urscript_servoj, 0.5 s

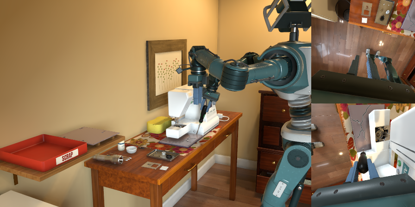R joints 86 35 -103 101 -114 71 156, 509 -137 949, 30 -3 -95, 95 10 29, 25. L joints 81 77 -68 123 96 -102 46, 357 328 1098, 0 0 -100, -1 -100 0, 23. Torso joints 471. Base. Camera -177 1588 1382, 50 -84 -21, -86 -51 -2
servoj([1.5038, 0.6103, -1.7974, 1.7557, -1.9812, 1.2386, 2.7311]) # right
rq_move(196) # right
servoj([1.4223, 1.3371, -1.1914, 2.1422, 1.6673, -1.7857, 0.8026]) # left
rq_move(201) # left
set_torso([0.471])
set_base([0.000, 0.000, 0.0000])

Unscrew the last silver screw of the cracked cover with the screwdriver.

servoj([1.4946, 0.6078, -1.8002, 1.7450, -1.9883, 1.2298, 2.7282]) # right
rq_move(254) # right
set_base([0.000, 0.000, -0.0001])
